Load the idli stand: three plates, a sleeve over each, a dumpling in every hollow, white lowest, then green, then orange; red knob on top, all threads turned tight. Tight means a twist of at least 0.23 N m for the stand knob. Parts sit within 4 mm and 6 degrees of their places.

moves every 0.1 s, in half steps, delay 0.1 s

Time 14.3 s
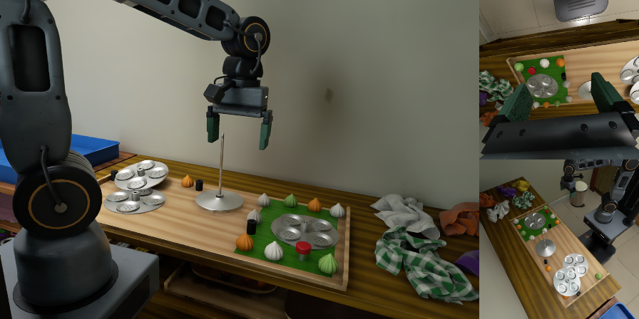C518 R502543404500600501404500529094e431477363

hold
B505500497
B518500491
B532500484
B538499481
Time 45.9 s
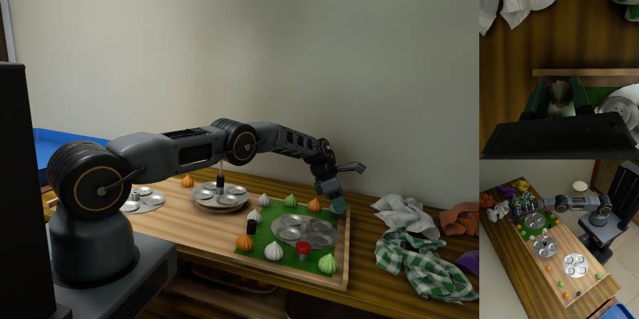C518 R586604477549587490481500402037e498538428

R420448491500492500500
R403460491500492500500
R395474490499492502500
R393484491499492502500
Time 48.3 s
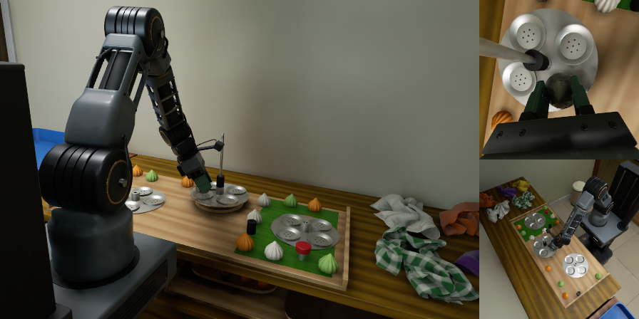C518 R481599483550587504507500400037e447493426

hold
hold
R500506500
R501512498
R501516498
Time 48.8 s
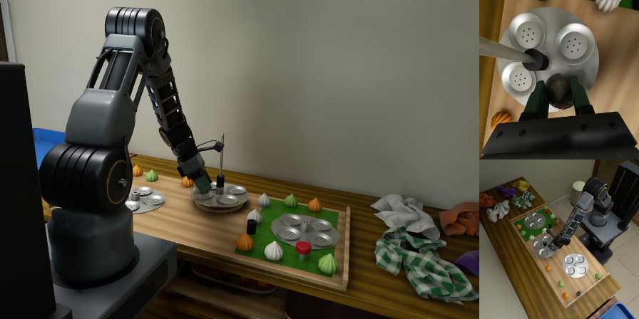C518 R481600483550587504507500400037e447493426

R500514500
R500508500
hold
hold
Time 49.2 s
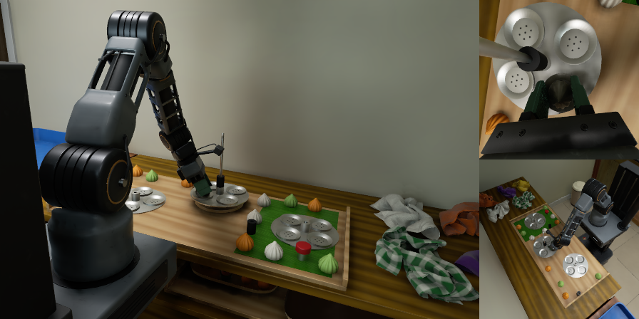C518 R482602482550587504507500400037e447494428

hold
hold
R500500500500498500521
hold
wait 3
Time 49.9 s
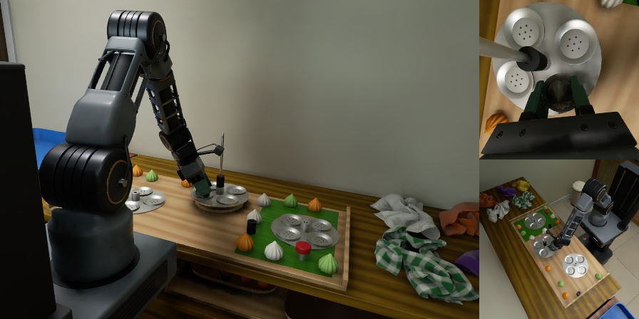C518 R482603482550587504508500400037e447494428

hold
hold
hold
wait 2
R498490496500502500500
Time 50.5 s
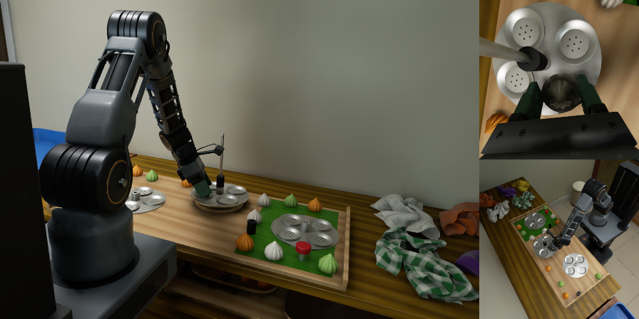C518 R482602482550587504508500400058e447494428

R494476491500504500500
R493454480500508500500
R499442464499512502500
R520446443499516502500
